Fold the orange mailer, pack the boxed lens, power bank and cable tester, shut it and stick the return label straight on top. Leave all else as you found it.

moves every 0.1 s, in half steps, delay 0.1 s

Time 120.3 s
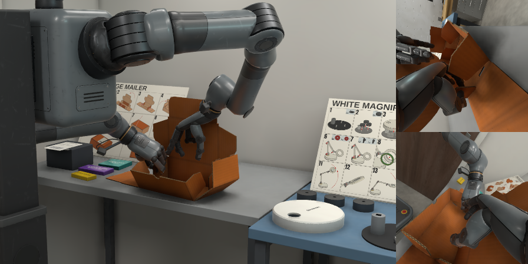C511 R493595656500600499416500555067t520512623i530613620m506579625r487540567e535503572 L471615685537578550419501559000t516462607i524447609m506455562r486457557e354575642

hold
Ri501505497
Ri501505497
R503498497501498499500i501506496
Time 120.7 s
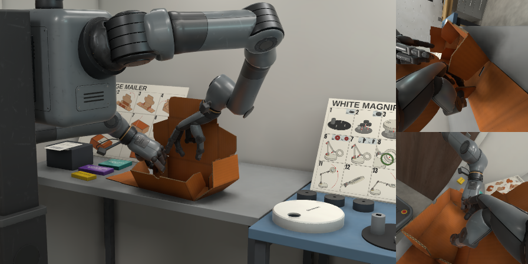C511 R493595656500600500416500555070t520512623i530618618m506579625r487540567e535503572 L471615685537578550419501559000t517461607i524447609m506455562r486457557e354575642

R515488484503494497500i501507496
R532476466504490499500i501506495
R547460447507484499500i501507495
R557454432509480498500i501506495
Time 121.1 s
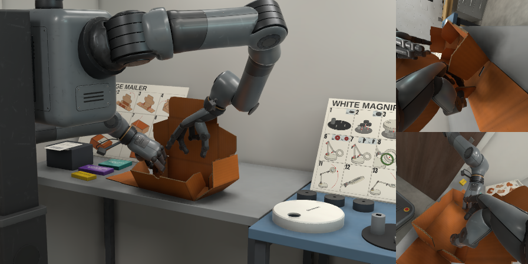C511 R497591650501600503413500550073t520512623i531626613m506579625r487540567e537501567 L471615685537578550419501559000t517461607i524447609m506455562r486457557e354575642

R566460427510478499500i501508493
R570474426512476505500i501506494
R575494427514474512500i501507494
R576514435515474516500
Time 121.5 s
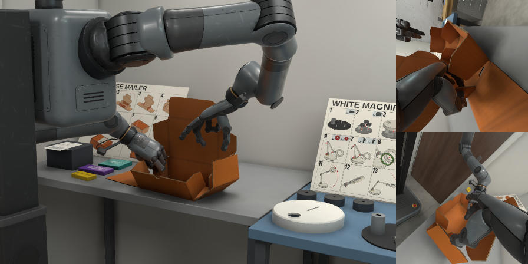C511 R511584635498599512406494534078t520512623i532635605m506579625r487540567e539498548 L471615685537578550419501559000t517461607i524447609m506455562r486457557e354575642

R570528443515476519500i500502498
R556540455513480518500
R535558474511486512500e503532503
R516568488508494506500e503532516
